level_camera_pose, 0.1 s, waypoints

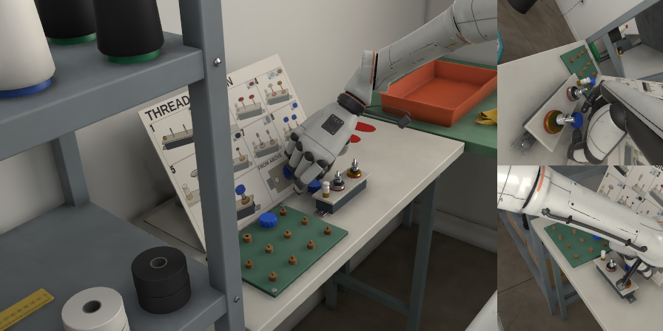R 106 645 1071, -32 92 25, -60 0 -80, 28, tips 23 32 155, 23 101 157, 9 62 105, -14 57 93, -30 56 84. Base. Camera 656, -2 48 88, 100 5 0
R526661518468592525440500420028t500500500i500500500m500500500r500500500l500500500 B500500500

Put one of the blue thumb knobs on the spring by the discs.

R526663518468592525439500420028t500501501m500500499l500500499
